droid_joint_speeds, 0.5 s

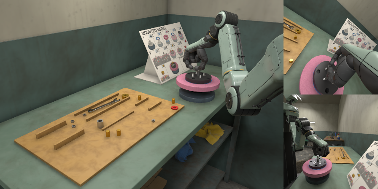R joints 33 36 100 22 -105 -26, 650 -262 127, 0 0 -100, 100 8 0, 1, tips 22 41 129, 25 69 131, 8 53 78, -14 51 69. Torso joints 574. Base. Camera -116 556 493, 75 -52 -41, -57 -83 0

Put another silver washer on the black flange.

[0.00, -0.05, -0.03, -0.01, 0.08, -0.03, 1.00, 0.000, -0.002, 0.000, -0.002, 0.003, 0.001, 0.000, 0.000, 0.003, 0.000, -0.001, 0.003, 0.000, 0.000, 0.000, 0.000]
